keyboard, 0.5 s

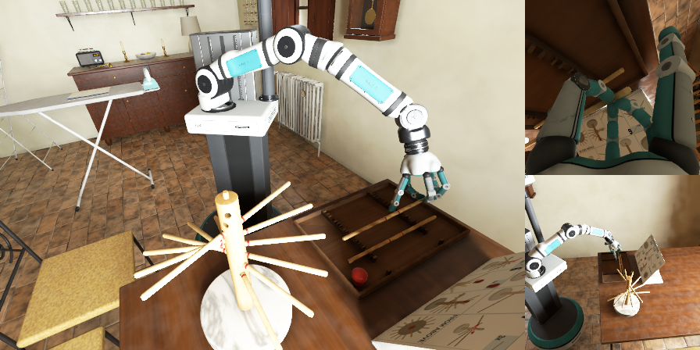R 452 507 586, 20 89 -41, 39 -46 -80, 5, tips 0 -10 131, 94 -30 143, 6 9 132, -6 9 132, -100 -33 140. Base. Camera 589, -4 55 84, 100 7 0

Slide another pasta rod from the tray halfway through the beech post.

> a15 r23 w6 q1 x5
